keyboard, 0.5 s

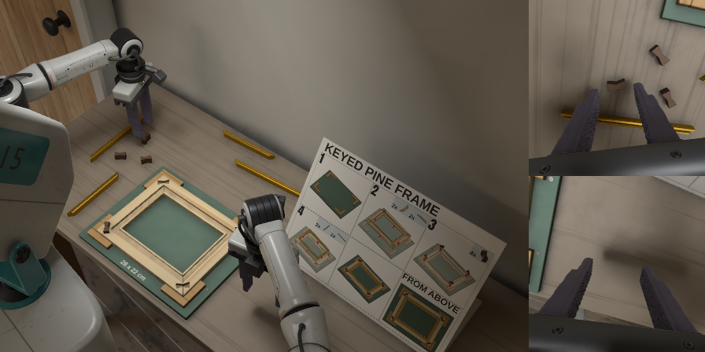R -11 1132 679, 0 100 0, 87 0 -48, 64. L -329 1162 1199, 0 100 -1, -34 -1 -94, 46. Base. Camera 2071, -1 75 66, 100 1 0

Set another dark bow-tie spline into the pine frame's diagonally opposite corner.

L> f20
